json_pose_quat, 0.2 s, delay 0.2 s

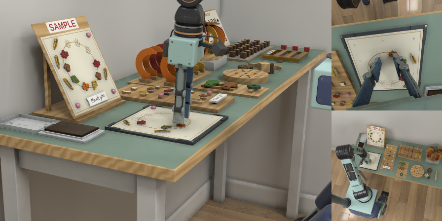R 402 106 39, 8 -5 -100, -15 99 -6, 34. Base. Camera -104 1221 401, 42 -86 -28, -90 -45 2
{"arm": {"position": [0.402, 0.106, 0.039], "rotation": [0.039, -0.075, 0.996, -0.029], "gripper": 0.034}, "base": [0.000, 0.000, 0.000]}

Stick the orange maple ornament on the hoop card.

{"arm": {"position": [0.405, 0.101, 0.035], "rotation": [0.053, -0.075, 0.995, -0.041]}}
